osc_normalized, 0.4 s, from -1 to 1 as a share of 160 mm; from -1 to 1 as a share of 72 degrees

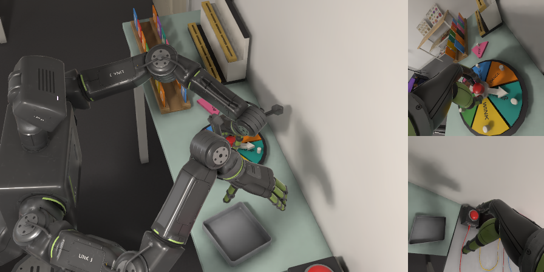R 534 -218 322, 0 0 -100, 100 0 0, 96, tips 15 -12 123, 21 106 124, 4 106 125, -13 107 122, -28 104 102. L 537 176 56, 0 1 -100, 45 -89 -1, 30, tips 13 -23 124, 25 -69 125, 5 -69 125, -10 -43 56, -22 -42 51. Camera 340 -1017 1478, 6 65 -76, 100 -7 2

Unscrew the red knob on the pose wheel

[-0.001, -0.002, 0.000, 0.000, 0.000, 0.000, -1.00, 0.000, 0.000, 0.000, 0.000, 0.000, 0.000, 0.000, 0.000, 0.000, 0.000, 0.000, 0.000, 0.000, 0.000, 0.000, 0.000, 0.012, -0.003, -0.004, 0.002, -0.624, 0.19, 0.012, 0.024, 0.000, -0.007, -0.030, 0.000, 0.006, -0.029, -0.004, 0.003, 0.016, 0.056, 0.001, 0.015, 0.043]
